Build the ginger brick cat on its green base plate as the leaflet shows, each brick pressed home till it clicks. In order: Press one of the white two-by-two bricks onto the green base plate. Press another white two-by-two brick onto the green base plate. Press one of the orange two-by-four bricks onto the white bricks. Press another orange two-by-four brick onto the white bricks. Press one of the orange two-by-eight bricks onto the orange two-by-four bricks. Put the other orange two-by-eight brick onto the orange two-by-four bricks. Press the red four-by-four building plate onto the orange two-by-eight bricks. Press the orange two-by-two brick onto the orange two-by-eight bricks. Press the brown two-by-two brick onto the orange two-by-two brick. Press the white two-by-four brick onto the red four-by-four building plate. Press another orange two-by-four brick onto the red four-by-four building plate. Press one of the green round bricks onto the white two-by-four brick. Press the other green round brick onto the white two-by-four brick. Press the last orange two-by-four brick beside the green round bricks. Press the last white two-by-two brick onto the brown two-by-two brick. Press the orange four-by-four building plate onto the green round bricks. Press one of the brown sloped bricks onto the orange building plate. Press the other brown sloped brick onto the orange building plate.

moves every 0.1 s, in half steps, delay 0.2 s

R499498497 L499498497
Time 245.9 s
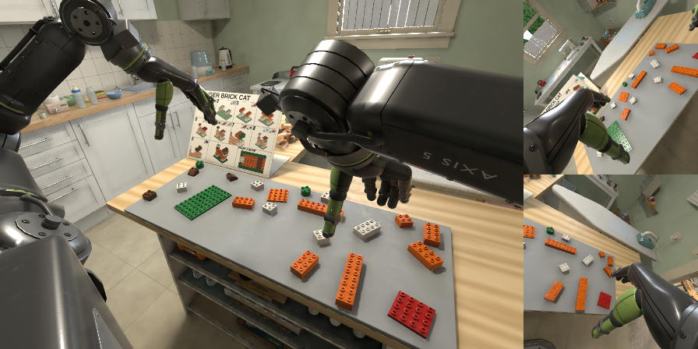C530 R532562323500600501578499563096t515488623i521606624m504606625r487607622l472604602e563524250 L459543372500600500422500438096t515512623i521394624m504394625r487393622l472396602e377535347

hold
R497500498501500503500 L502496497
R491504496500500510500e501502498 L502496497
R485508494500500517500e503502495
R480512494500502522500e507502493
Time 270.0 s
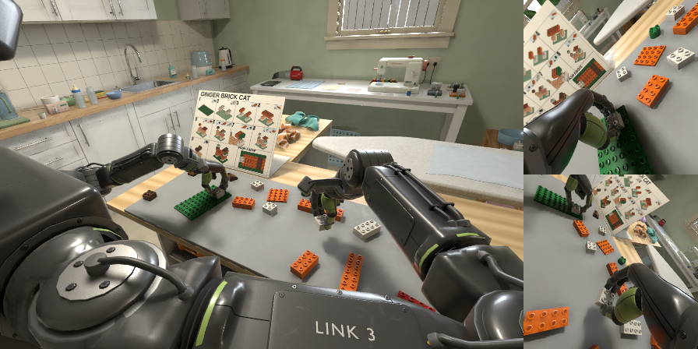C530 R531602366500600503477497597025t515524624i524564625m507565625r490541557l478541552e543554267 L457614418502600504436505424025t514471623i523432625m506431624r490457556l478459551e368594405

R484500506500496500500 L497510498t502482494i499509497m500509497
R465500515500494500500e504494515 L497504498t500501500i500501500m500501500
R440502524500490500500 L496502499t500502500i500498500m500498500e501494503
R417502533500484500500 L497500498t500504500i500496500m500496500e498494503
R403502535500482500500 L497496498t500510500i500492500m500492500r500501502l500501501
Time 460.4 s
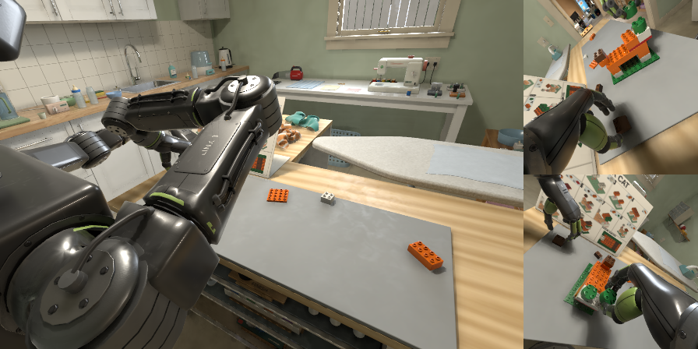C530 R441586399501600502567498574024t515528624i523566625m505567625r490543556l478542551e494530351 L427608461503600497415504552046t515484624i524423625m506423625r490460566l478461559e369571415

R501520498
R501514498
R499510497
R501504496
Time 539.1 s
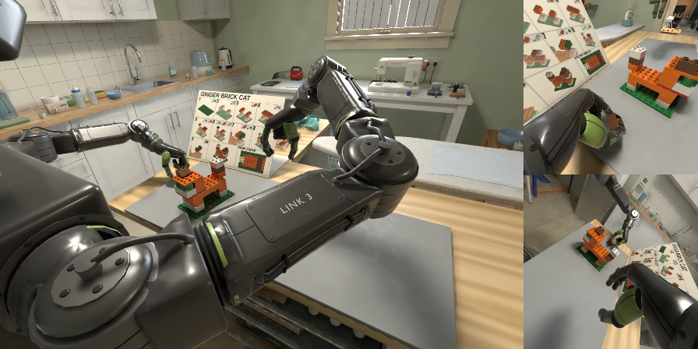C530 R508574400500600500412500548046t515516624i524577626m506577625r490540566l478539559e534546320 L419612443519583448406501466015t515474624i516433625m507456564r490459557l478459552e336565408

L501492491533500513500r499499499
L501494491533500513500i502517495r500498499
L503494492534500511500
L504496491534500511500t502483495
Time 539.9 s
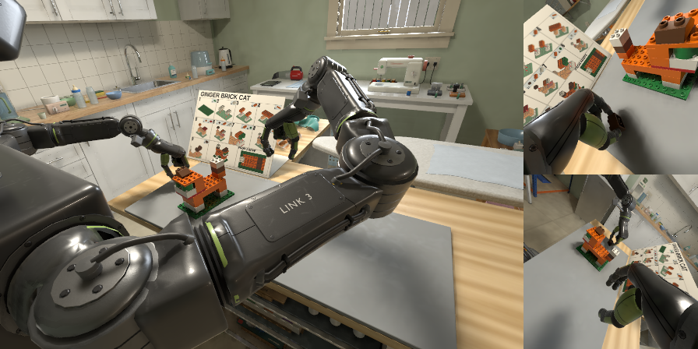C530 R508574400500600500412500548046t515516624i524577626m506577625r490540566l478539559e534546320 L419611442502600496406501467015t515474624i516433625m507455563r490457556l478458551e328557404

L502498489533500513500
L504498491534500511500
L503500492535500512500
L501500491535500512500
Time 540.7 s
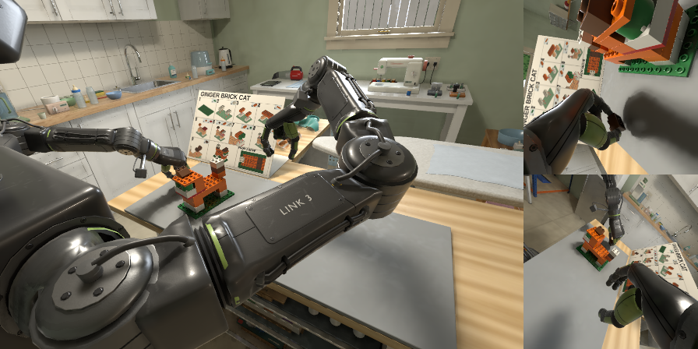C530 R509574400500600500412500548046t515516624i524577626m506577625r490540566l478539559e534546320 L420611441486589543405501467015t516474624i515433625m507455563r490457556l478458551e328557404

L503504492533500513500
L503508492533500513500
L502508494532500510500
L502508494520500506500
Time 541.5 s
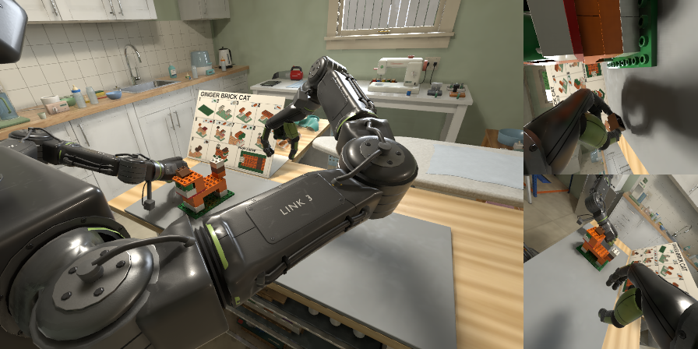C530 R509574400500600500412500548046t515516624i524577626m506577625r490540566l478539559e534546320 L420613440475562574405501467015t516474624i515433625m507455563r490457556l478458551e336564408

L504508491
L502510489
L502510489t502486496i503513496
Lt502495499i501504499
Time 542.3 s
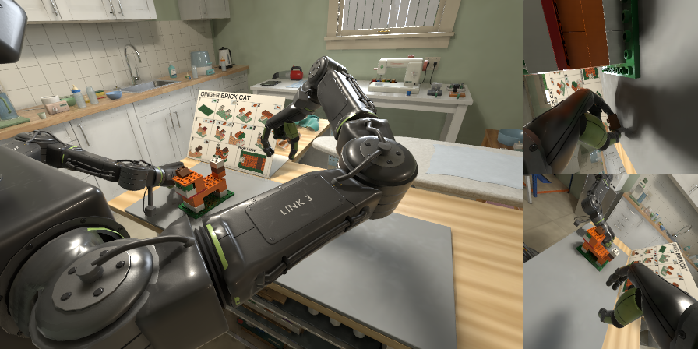C530 R509574400500600500412500548046t515516624i524577626m506577625r490540566l478539559e534546320 L421616437475562574405501467018t514476624i515432625m507455563r490457556l478458551e338566408

Lt500508500i500491500m500502507r500501503l500501503
Lt500505500m500502508r500502507l501502506
Lt500501500m500500506r500500504l500501504
Lm500499505r500501503
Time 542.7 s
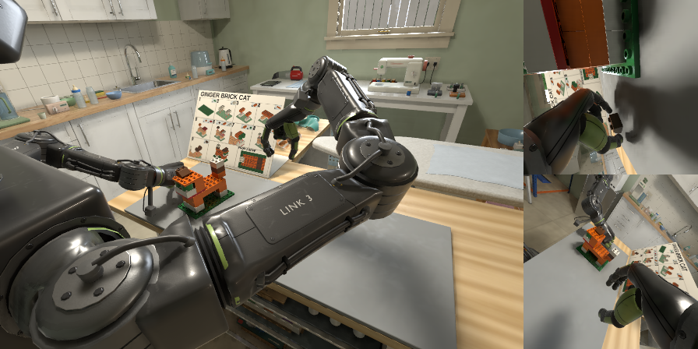C530 R509574400500600500412500548046t515516624i524577626m506577625r490540566l478539559e534546320 L421616437475562574405501467030t515485624i515422625m507457568r490458559l478459553e338566408

L500496500r500500502l500500502
L499484502r500500502
L497472505498500499500r500500502e493478500
L495470507489500498500r500500502l500500501
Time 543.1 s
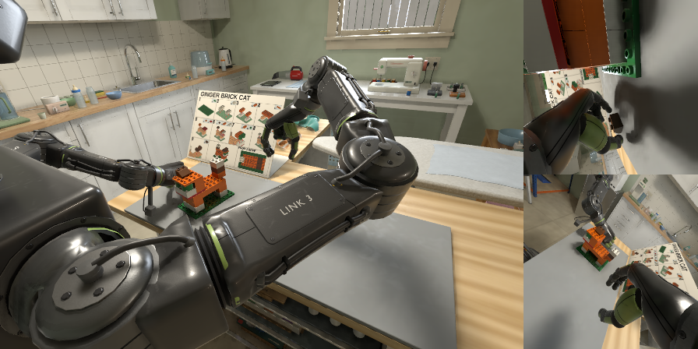C530 R509574400500600500412500548046t515516624i524577626m506577625r490540566l478539559e534546320 L421616438475562574405501467031t515485624i515421625m506456574r490459563l478460557e338566408

L498474506478500492500
L497480505471500490500r500501501l500500501
L497486505468500490500
L498488503467500487500
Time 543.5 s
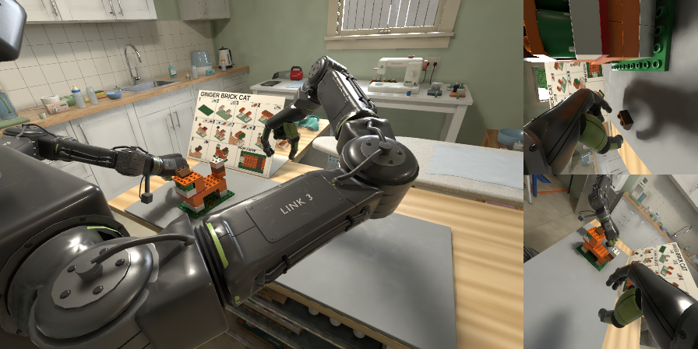C530 R509574400500600500412500548046t515516624i524577626m506577625r490540566l478539559e534546320 L420611439477571567405501467031t515485624i515421625m506456574r490459565l478460559e335561407

L498488503467500487500
L497490505466500489500
L497490505466500489500
L498490503467500487500
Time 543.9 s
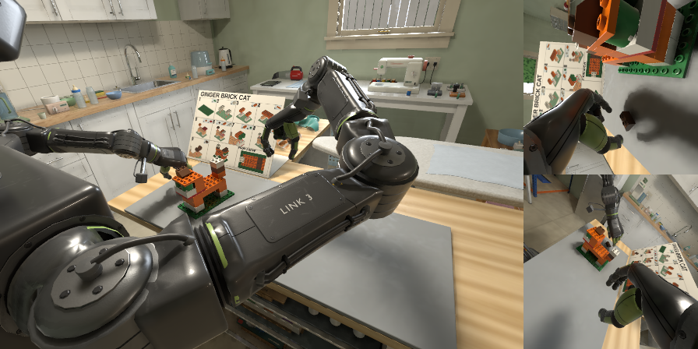C530 R509574400500600500412500548046t515516624i524577626m506577625r490540566l478539559e534546320 L420609439483585550405501467031t515485624i515421625m506456574r490460566l478460559e330557405

L498490503467500487500
L497490505466500489500
L498490503466500489500
L498492503471500490500
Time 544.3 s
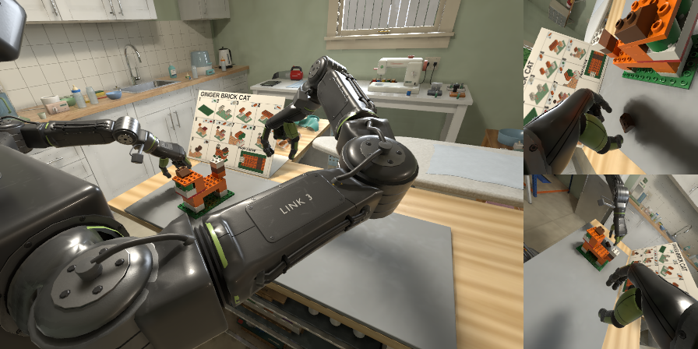C530 R509574400500600500412500548046t515516624i524577626m506577625r490540566l478539559e534546320 L420608440493597523406501467031t515485624i515421625m506456574r490460566l478460559e327555403

L499494502477500491500
L500494500483500493500
L501496498491500496500
L499498497496500499500
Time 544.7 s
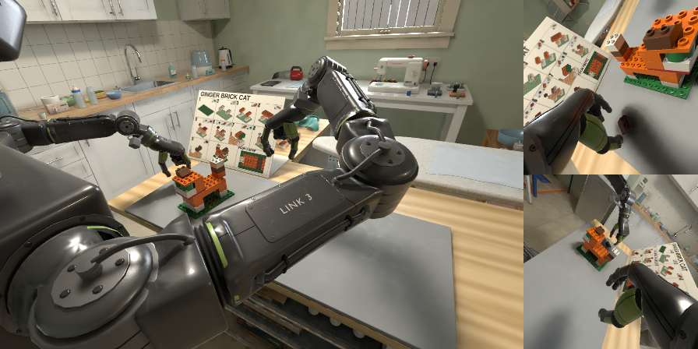C530 R509574400500600500412500548046t515516624i524577626m506577625r490540566l478539559e534546320 L420607441500600503406501467031t515485624i515421625m506456574r490460566l478460559e327555403

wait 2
L501496498
hold
Lt500503501i501496501m499500504
Lt500511502i503489502m499495523
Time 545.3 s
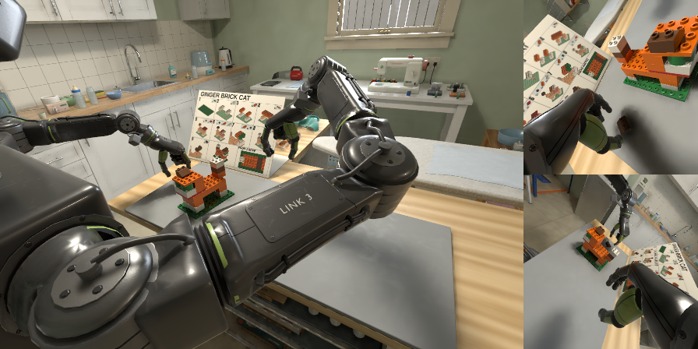C530 R509574400500600500412500548046t515516624i524577626m506577625r490540566l478539559e534546320 L420606441501600500406501467031t515485624i515421625m506456574r490460566l478460559e327555403

Lt500520501i506480501m498472544
Lt500522498i506481499m499448544
Lt501516497i506484497m498448528
Lm503466508
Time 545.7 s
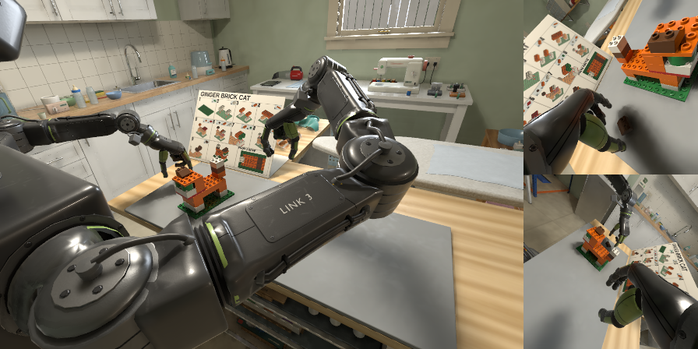C530 R509574400500600500412500548046t515516624i524577626m506577625r490540566l478539559e534546320 L420606441501600500406501467061t515500626i519406627m504444609r490460566l478460559e327555403

Lt500504499i502496499m502482500
hold
hold
hold
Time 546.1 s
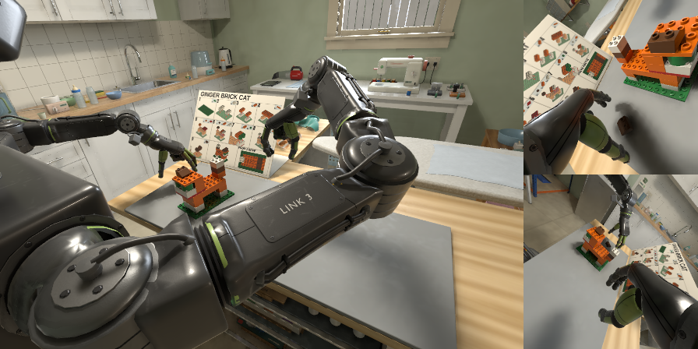C530 R509574400500600500412500548046t515516624i524577626m506577625r490540566l478539559e534546320 L420606441501600500406501467096t515512623i524394624m506397625r490460566l478460559e327555403

L501502491502498497500t500491501i500513501m500510500
L500504486502498494500t500488501i500516501m500512500
L501504488t500485501i500514500m500512500
L502502494501500498500t500487500i500512500m500512500
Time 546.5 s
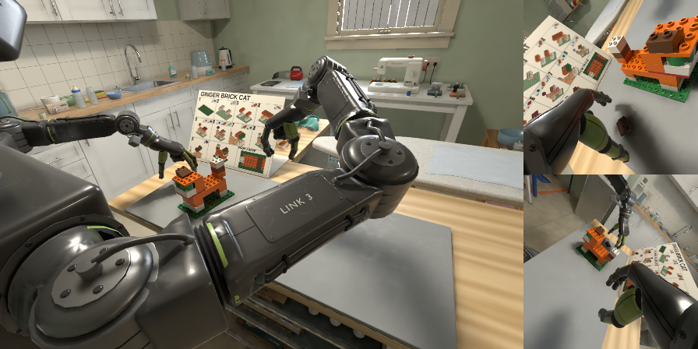C530 R509574400500600500412500548046t515516624i524577626m506577625r490540566l478539559e534546320 L420607440503600501406503466092t515508624i523402625m506399625r490460566l478460559e327555403

L501504496t500487500i500513500m500512500
L499504497t500487500i500511500m500512500
L499504497t500495500i500505500m500510500
L499504497t500497500i500502500m500505500
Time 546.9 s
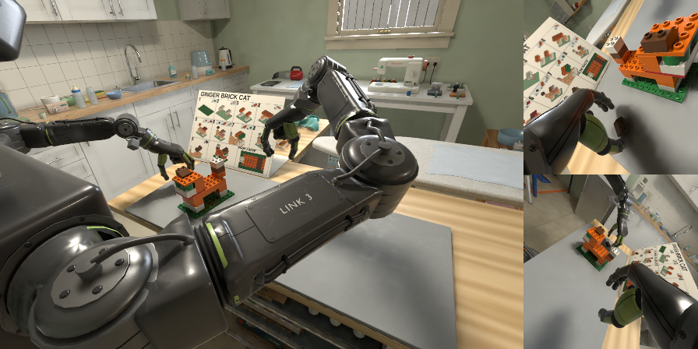C530 R509574400500600500412500548046t515516624i524577626m506577625r490540566l478539559e534546320 L420608439504600501406504466063t515493624i523417625m506413625r490460566l478460559e326556402

L501504498t500497500m500504500
L501504498t500497500i500502500m500501500
L499504497t501486498i500508499m500507498r500499498l501500499
L499504497t500495500i500503500m500503500r500499500l501500500
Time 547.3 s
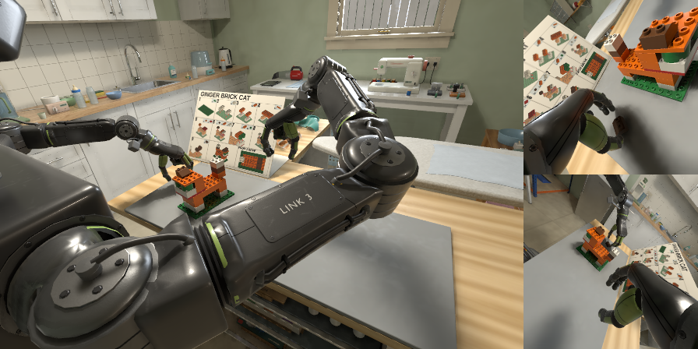C530 R508574400500600500412500548046t515516624i524577626m506577625r490540566l478539559e534546320 L420610439504600501406504466048t515485624i523423625m506422625r490460566l478460559e326556402

L499508497t500501500i500498500m500499500r500500501
L501514498t499503501i500499501m500498501
L501516498m500501500
L499516497i500501500
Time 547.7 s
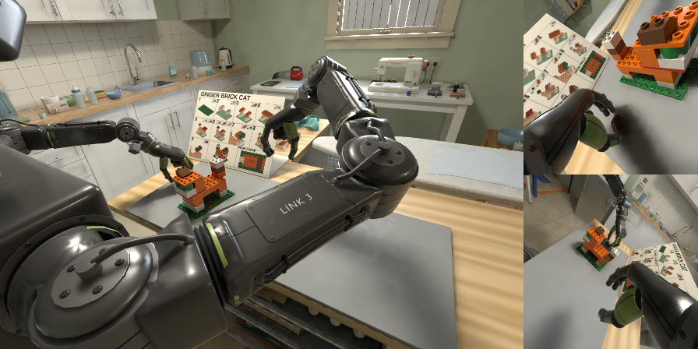C530 R508574400500600500412500548046t515516624i524577626m506577625r490540566l478539559e534546320 L420612439504600501406504466041t515480624i524425625m506424625r490460566l479460559e326557402

L499510497
L499504497t500495500i500506500m500504501
Li500505500m500504500e505494503
L501500498t500495500i500505500m500504500
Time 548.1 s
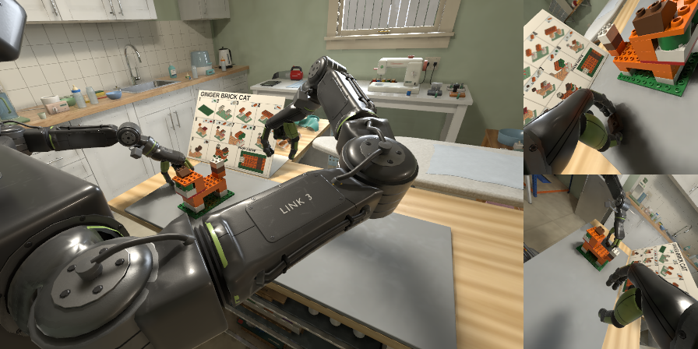C530 R509574400500600500412500548046t515516624i524577626m506577625r490540566l478539559e534546320 L420615439504600501406504466039t515480624i524426625m506426625r490460566l479460559e326558402

Lt500495500i500506500m500505500
Lm500505500
L501494496t500499500i500501500m501500500
L501488496t501485496i499507498m500506498r500500498l500500499
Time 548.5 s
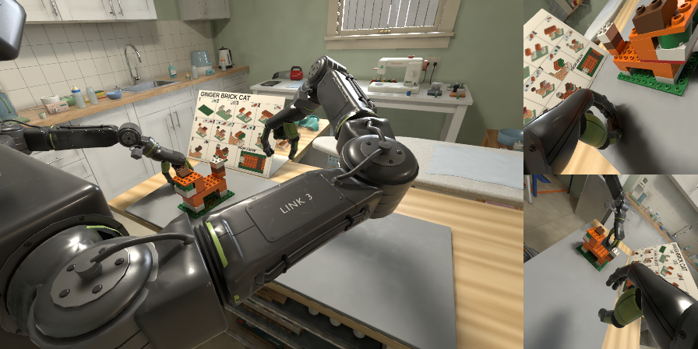C530 R509574400500600500412500548046t515516624i524577626m506577625r490540566l478539559e534546320 L420615439504600501406504466029t515476625i524432626m506431626r490460566l479460559e326557403

L502468494500498500500t503470489i498513495m500512494r500500497l500500497
L506446487500494500500t505461483i497519493m499518492
L515424474500486500500r500500497
L526410459500478500500i498521493m499519492r500500497l501499498
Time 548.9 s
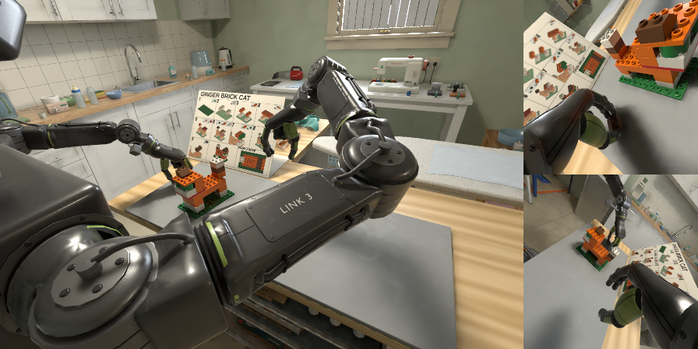C530 R508574400500600500412500548046t515516624i524577626m506577625r490540566l478539559e534546320 L420611438504600501406504465026t515473624i524433625m506432625r490460564l479460557e326556402

L532408449500474500500l501499498
L536410445500474500500t504463484r500500497l500499498
L540414438500472500500e540460523
L543424430500472500500r500500497l500500498e552454526
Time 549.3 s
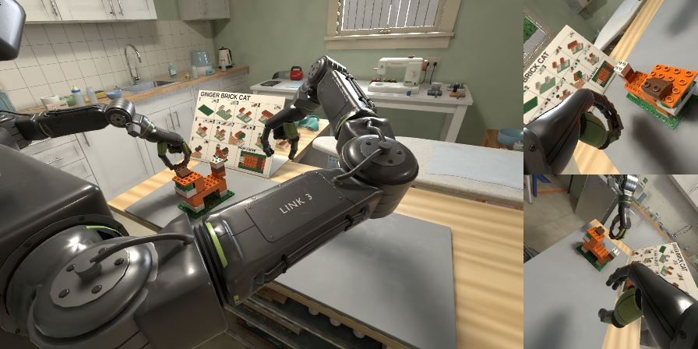C530 R508574400500600500412500548046t515516624i524577626m506577625r490540566l478539559e534546320 L425595431504600501412504452025t515473624i524433625m506432625r490460561l479460555e327552403

L549442422500474500500e567456529
L553464415500474500500r500499498l500499498
L555488414500474500500
L550510420500478500500
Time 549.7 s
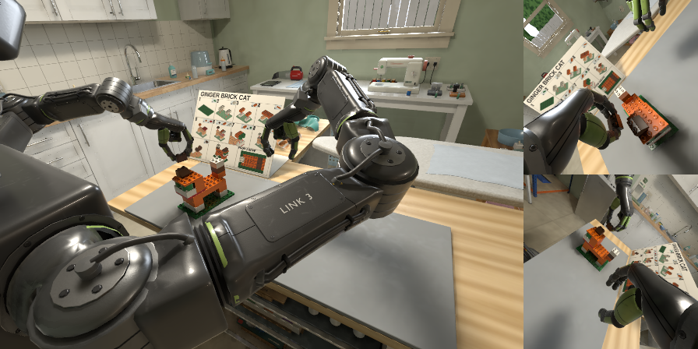C530 R509574400500600500412500548046t515516624i524577626m506577625r490540566l478539559e534546320 L434579416503600502424504436025t515473624i524433625m507432625r490460558l479459553e338542409

L530532450500488500500t505463483r499499499l500500499
L508544481
L498534496498500499500
L497516501r500498499
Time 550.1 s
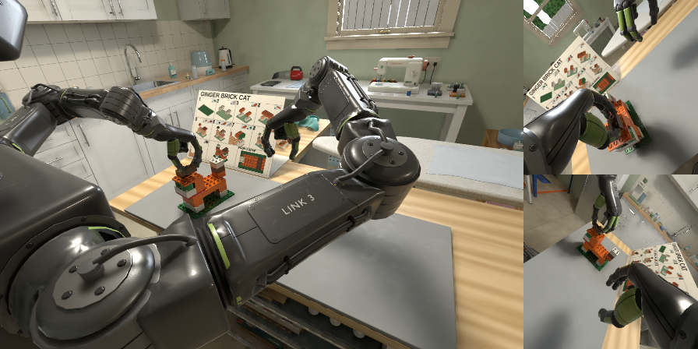C530 R509574400499600500412499548046t515516624i524577626m506577625r490540566l478539559e534546320 L445582400503600504435504425025t515473624i524433625m507432625r490459557l478458551e357538414

L498506499
hold
L499500497
hold
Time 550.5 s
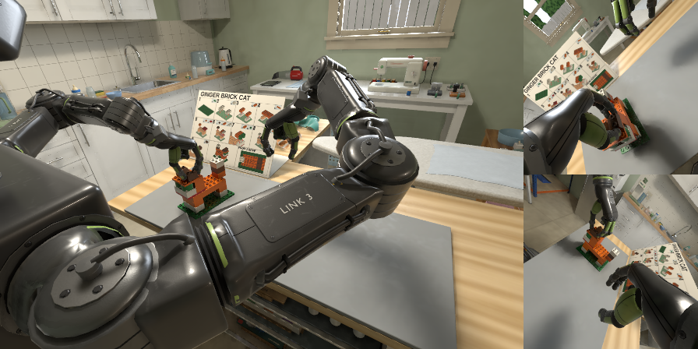C530 R508574400500600500412500548046t515516624i524577626m506577625r490540566l478539559e534546320 L444586401503600503434504425025t515473624i524433625m507432625r490457556l478458551e357541415

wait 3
L498500499
L497502501
hold
hold
L497500501500498500500
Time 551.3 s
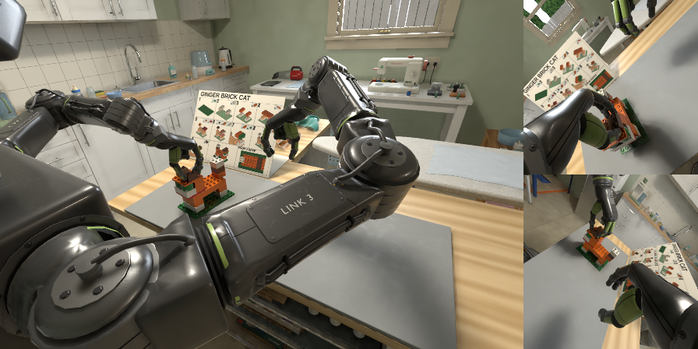C530 R509574400499600500412500548046t515516624i524577626m506577625r490540566l478539559e534546320 L444586401503600503434504425025t515473624i524433625m507432625r490457556l478458551e357541414

L494498501500494500500
L494498501500492500500
L494500501500494500500
L494502501500496500500
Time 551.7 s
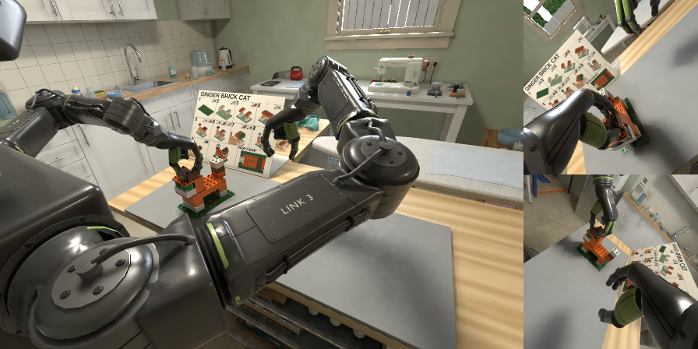C530 R509574400499600500412500548046t515516624i524577626m506577625r490540566l478539559e534546320 L444586401503600503436504423025t515473624i524433625m507432625r490457556l478458551e357541414

L497502501e501494498
L499502502
L501502503
L497502501
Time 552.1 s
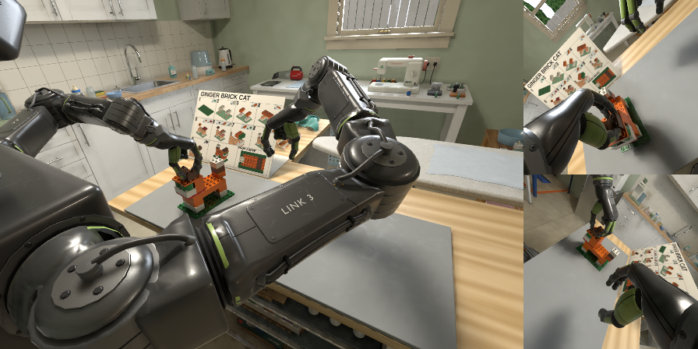C530 R509574400499600500412499548046t515516624i524577626m506577625r490540566l478539559e534546320 L444586401503600503438504421025t515473624i524433625m507432625r490457556l478458551e357541414

L495502497
L497502498
L497504501
L497508501
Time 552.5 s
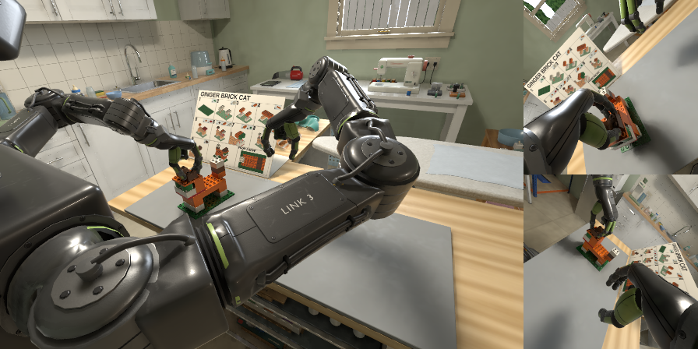C530 R509574400499600500412500548046t515516624i524577626m506577625r490540566l478539559e534546320 L444586401503600503438504421025t515473624i524433625m507432625r490457556l478458551e357540414

L498514499
L497518501498500503500
L497518501497500505500
L497518501500500500500
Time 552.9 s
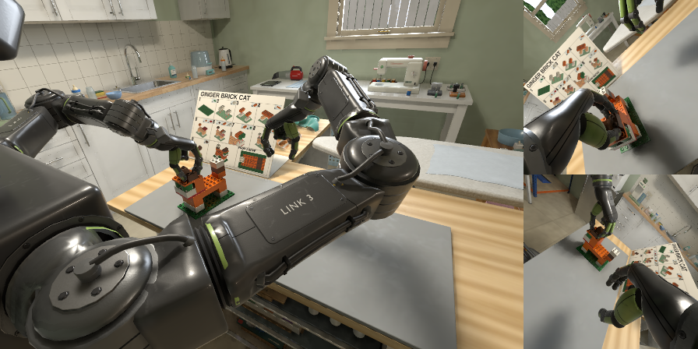C530 R509574400500600500412500548046t515516624i524577626m506577625r490540566l478539559e534546320 L444587401503600503438505421025t515473624i524433625m507432625r490457556l478458551e357541415

L496520499505500496500
hold
L497520501498500503500
hold
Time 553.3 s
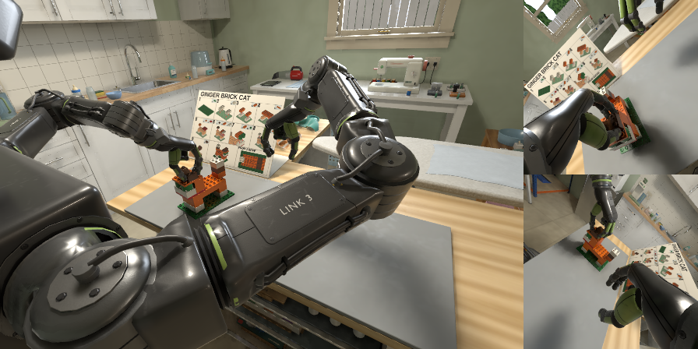C530 R509574400500600500412500548046t515516624i524577626m506577625r490540566l478539559e534546320 L444587401505600504438506422025t516473624i524433625m507432625r490457556l478458551e357541415

hold
L497510501t503471489i497515495m499514495
L497504501t501490498i499505499m500505499
L497500501t500501500i500499500m500499500
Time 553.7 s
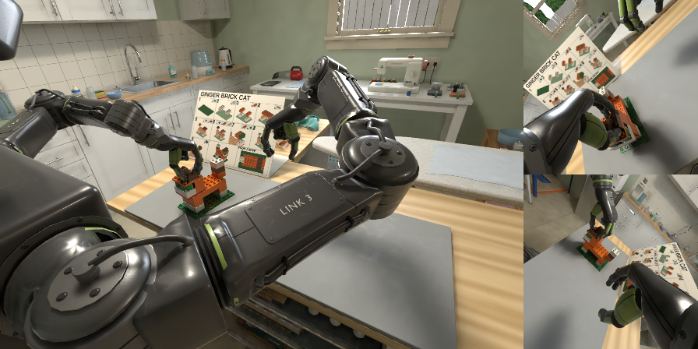C530 R509574400500600500412500548046t515516624i524577626m506577625r490540566l478539559e534546320 L444587401503600503438504422025t516473624i524433625m507432625r490457556l478458551e357541415

Lt500503500i501497500m500497500
L497496498t500504500i500495500m500495500
L497490498t499510500i500490500m500489500r500502503l500501504
L494472501i499493500m500492500r500503504l500501503
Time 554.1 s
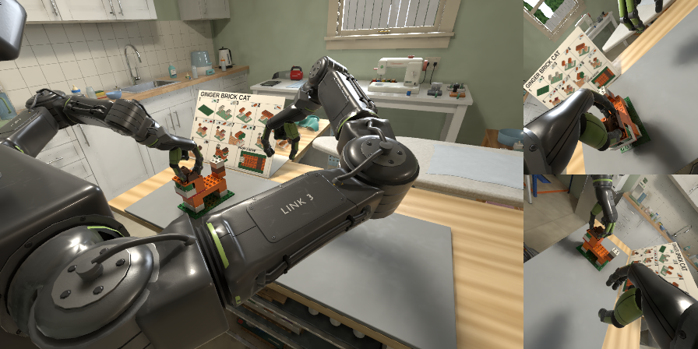C530 R509574400499600500412500548046t515516624i524577626m506577625r490540566l478539559e534546320 L444587402503600503438504422030t516476624i524431625m507430625r490457556l478458551e357541415

L487458505t500505500m500497500r500501505l501502506
L460458519r500501503l500500503
L433464534499498502500t500499500l500500503
L416476541r500500502l500500502e400506465
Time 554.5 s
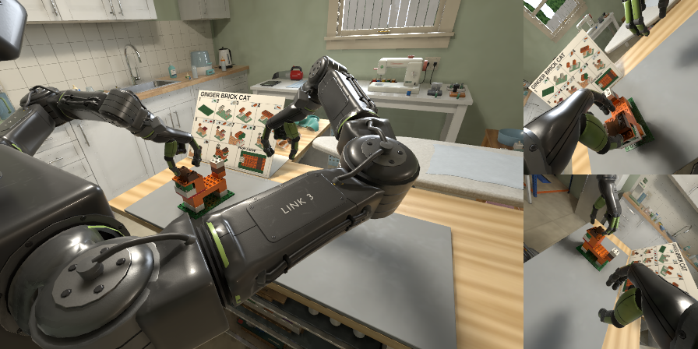C530 R509574400499600500412500548046t515516624i524577626m506577625r490540566l478539559e534546320 L441581403503600503438504422047t515484624i524423625m507422625r490459561l478460556e355539414

L412486544499500502500r500500502
L412490544r500500502
L413492545499500502500r500500502l501500501
L413492545r500500502
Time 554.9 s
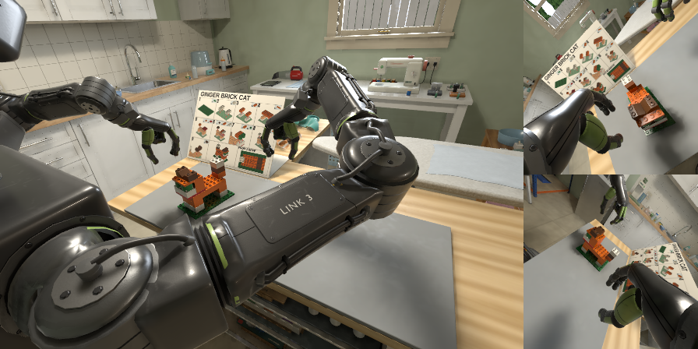C530 R508574400500600500412500548046t515516624i524577626m506577625r490540566l478539559e534546320 L423577412502600502439503421045t515483624i523423625m507423625r490459563l478460558e334541407

L417492543499500502500r500500502
L426492537l500501501
L440492531499500502500
L459494520
